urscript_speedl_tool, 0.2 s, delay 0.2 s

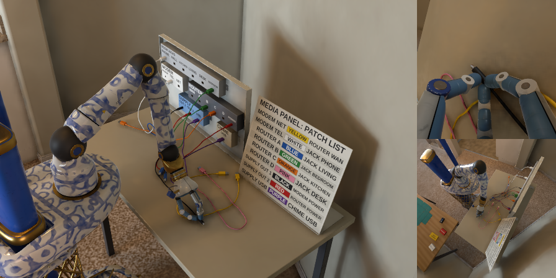R -36 1231 1177, 42 71 -56, -43 70 57, 6, tips 0 -17 146, 9 0 143, -6 -1 142. Base. Camera 2030, 0 60 80, 100 0 0

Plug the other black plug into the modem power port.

speedl(in_tool([0.001, -0.005, -0.242, -0.27, 0.01, -0.01]), a=5)
rq_move(245)
set_thumb([0.000, 0.000, 0.000])
set_index([0.000, 0.000, 0.000])
set_middle([0.000, 0.000, 0.000])
set_base([0.000, 0.000, 0.00])
